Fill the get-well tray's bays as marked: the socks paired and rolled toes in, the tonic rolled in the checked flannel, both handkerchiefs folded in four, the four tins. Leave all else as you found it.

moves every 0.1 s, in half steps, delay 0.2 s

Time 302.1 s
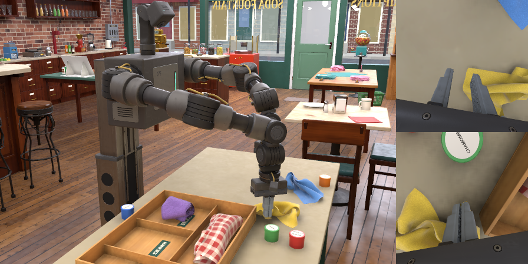C516 R558660546500600500402500479002e502568539 L566644596500600500557500418028e550557652

R512498512500498500500 L506500513500496500500 B500500483
R515500516500496500500 L509500518e516492518 B500500481
R521500522500494500500 L514500525500494500500 B500500480
R525500527500494500500 L515498529500494500500 B500500480
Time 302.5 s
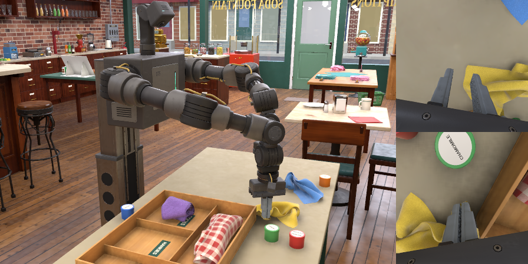C516 R556660544500600500402500481002e499568540 L564644594500600500556500417028e552556650

R529498531500494500500 L514498531500492500500 B500500481
R528498529500494500500 L515500531500494500500 B500500483
R526500528500492500500 L515500531500494500500 B500500486
R524500525 L515500526500494500500 B500500491
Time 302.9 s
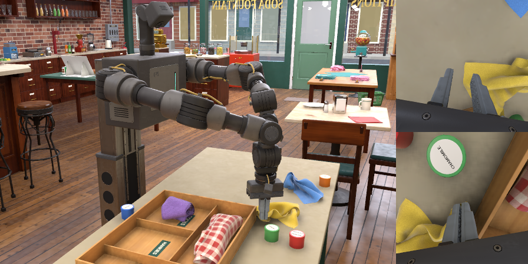C516 R554660542500600500402500483002e498569543 L563644592500600500555500416028e555555649

R522500521500494500500 L513500523500494500500
R520498520 L512500521500496500500
R515500516498496501500 L508500517500496500500
R509500511 L504500512
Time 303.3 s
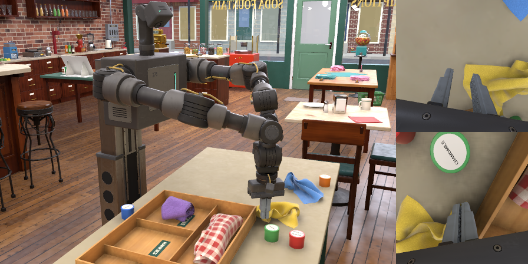C516 R556660544500600501402500481002e499569548 L564644594500600500556500417028e560555651

R504500505 L502500506
hold
hold
hold
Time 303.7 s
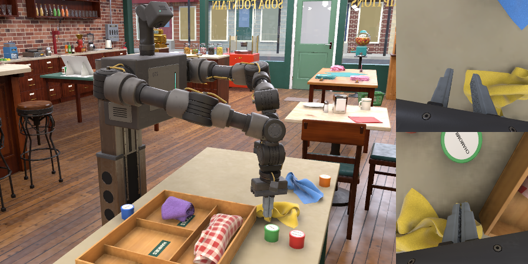C516 R558660546499600500402499479002e502570553 L566644597500600500557499418028e562555654

L498506491500496500500e493498488
L497514480500492500500e480498475
L494524467500490500500
L495532461500488500500
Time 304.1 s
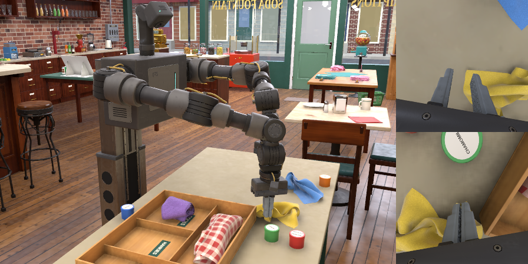C516 R558660546499600500402499479002e502570553 L566645596500600500558500419028e561555653

L495540461500486500500
L497542464500488500500
L498548471500492500500
L499550476500494500500
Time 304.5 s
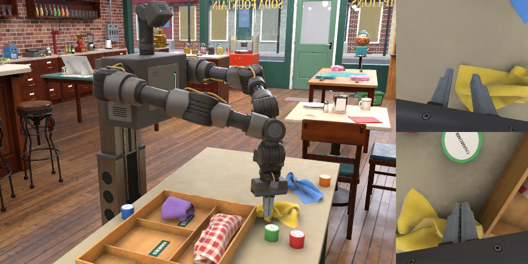C516 R558660546499600500402499479002e502570553 L565652588500600500566500425028e551562642

L498552481
L499552486
L499542493
L502530496
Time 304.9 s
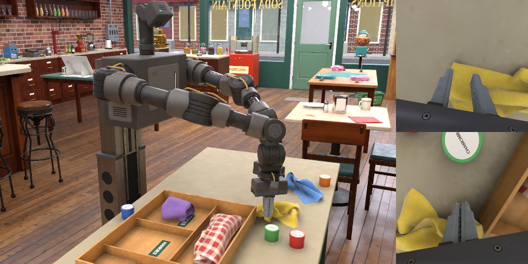C516 R558660546499600500402499479002e502570553 L564663583499600500568501427028e541572635

L502516499
hold
hold
hold
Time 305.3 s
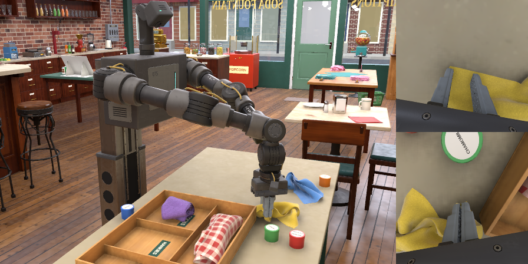C516 R558660546499600500402499479002e502570553 L565668582500600500568500427028e538575633

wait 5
L500504500
L500504500500500500490
L498502501500500500490
L500502503500500500490
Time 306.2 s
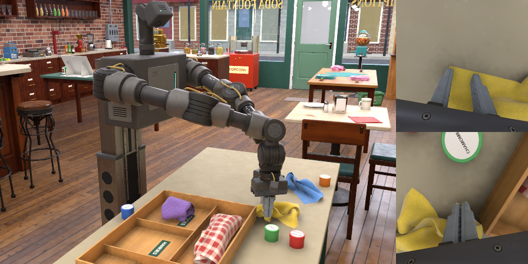C516 R558660546499600500402499479002e502570553 L565668582500600500568500427028e538575633

hold
L501504502500500500503
hold
L498502501500500500490
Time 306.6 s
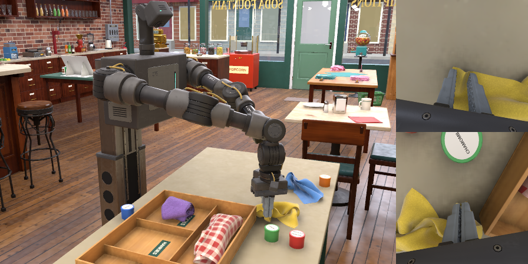C516 R558660546499600500402499479002e502570553 L565668582500600500568500427021e538575634

L498502501500500500490
L500502500500500500490
hold
L498502501500500500503
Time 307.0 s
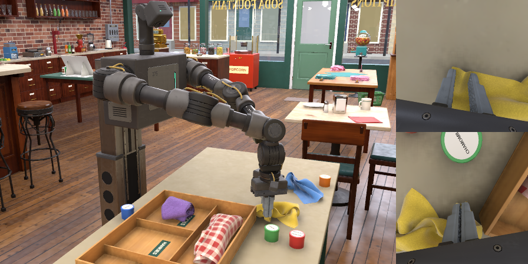C516 R558660546499600500402499479002e502570553 L565668582500600500568500427015e539575634

hold
L500504500500500500493
L500502500
hold
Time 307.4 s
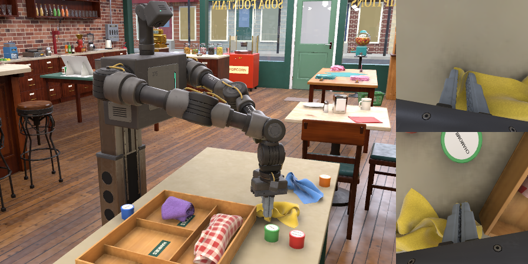C516 R558660546499600500402499479002e502570553 L564668582500600500568500427014e539575634

hold
L501502502500500500504
hold
L500502500500500500495
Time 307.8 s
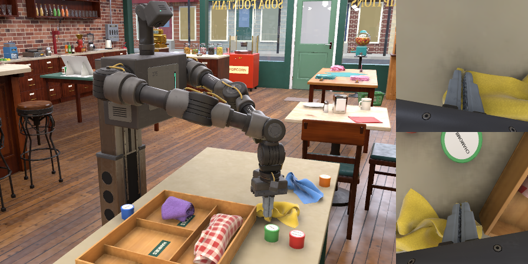C516 R558660546499600500402499479002e502570553 L564668582500600500568500427005e539575634

hold
hold
hold
hold
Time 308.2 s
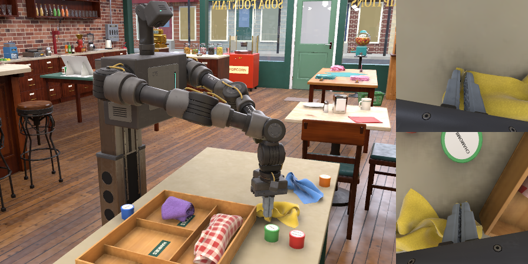C516 R558660546499600500402499479002e502570553 L565668582500600500568499427007e539575634

hold
hold
L500504500
hold
L498502501
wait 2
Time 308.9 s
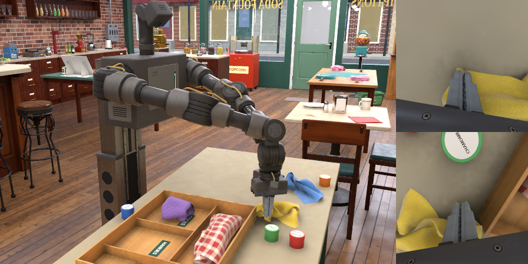C516 R558660546499600500402499479002e502570553 L565668582500600500568499427002e539575634

hold
hold
R497490502500508500500 L501488504501496502500
R492478503500516500500 L500472510501490502500
R488464504500524500500e483468465 L502452516500486500500
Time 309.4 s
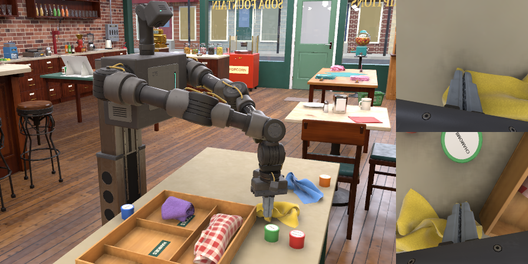C516 R558660546499600500402499480002e502569553 L564668582500600500568500427002e540574634

R486454508500530500500e483458465 L502438522500484500500
R486448511499532498500e484456464 L501430524500482500500
R485446514499530498500e484456470 L500430526501482502500e541442534
R484448512500526500500e487454477 L501434527501482502500e536440533
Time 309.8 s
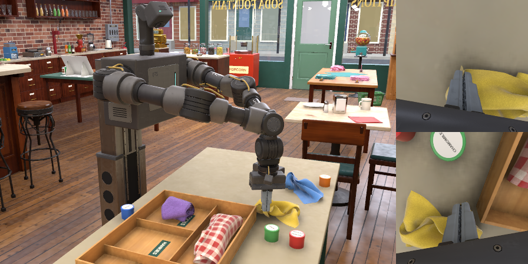C516 R556652548500600500400500498002e498562545 L565657586500600500576500435002e551565642

R484446512501524502500e489450483 L502434529501482502500e530434532
R485448517501522502500e490452487 L502436532501484502500e530434535
R488446520500522500500e490450490 L503438533500484500500e524436534
R489444521500522500500e492444496 L504436535500482500500e521434537
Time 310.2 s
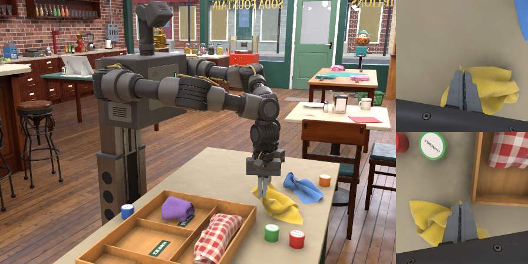C516 R553641550500600500401500517002e496552541 L565644591500600500583500445002e558552649

R488442524501522502500e494438502 L503438536501482502500e519440541
R488444527501520502500e495436509 L504438538501484502500e518444539
R491444530500516500500e495442509 L504440538501486502500e512440539
R493444531500510500500e495442514 L505440539500490500500e509440541
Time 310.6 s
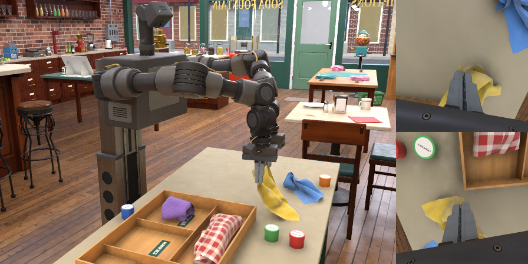C516 R551631554500600500405500530002e494543541 L566632597500600500589500454002e561542655

R493444531501506502500e495446517 L505440539500494500500
R495444532501504502500 L505440539
R497444535 L505442539e501444540
R498444537e497452525 L505444542e499442541
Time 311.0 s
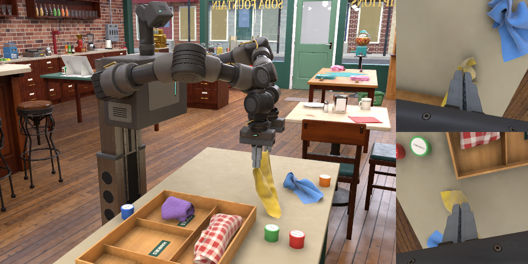C516 R549620560500600500408500538002e493531544 L567620605500600500592500461002e564531664

R500442538e497446532 L506444543
R502442542e500452536 L506444546
R505448545e502464532 L506448543
R506458536e501466530 L506458533
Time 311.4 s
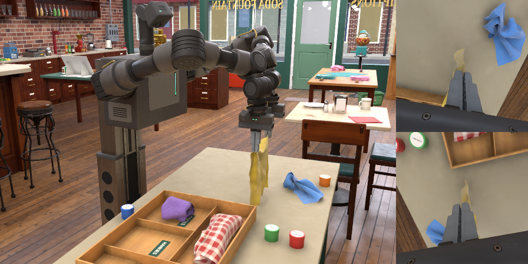C516 R549608568500600500408500539002e493521548 L568608614500600500592500461002e565520673

R503470523e498468527 L504470522e494472522
R500486510 L503486510e493480511
R500494503 L500494503
hold
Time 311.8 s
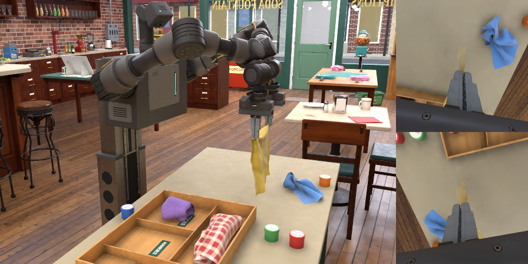C516 R550598576500600500408500539002e492513555 L570599621500600500592500461002e564512681

hold
hold
hold
hold
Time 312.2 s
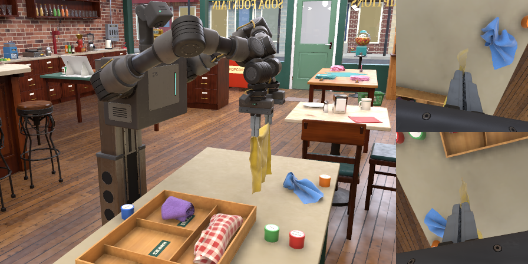C516 R550598576500600500408500539002e493513555 L569599621500600500592500461002e564512681

hold
hold
hold
hold
